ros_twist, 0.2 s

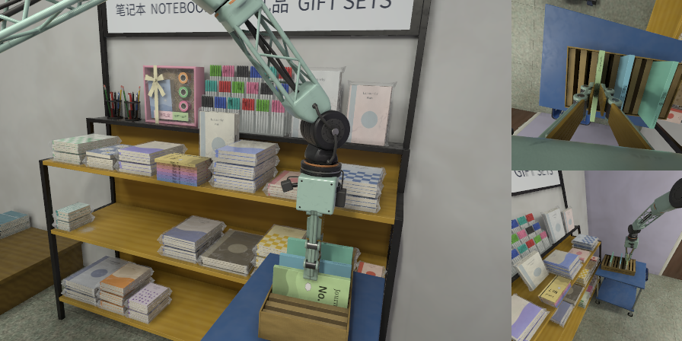R 928 -65 147, -1 0 -100, 58 82 0, 12. Base. Camera 542 -752 590, 31 91 -26, 95 -31 4

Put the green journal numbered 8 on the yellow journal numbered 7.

twist: {linear: {x: -0.007, y: -0.001, z: 0.000}, angular: {x: 0.00, y: 0.00, z: 0.00}}
gripper: {position: 0.000}
cmd_vel: {linear: {x: 0.000, y: 0.000}, angular: {z: 0.00}}
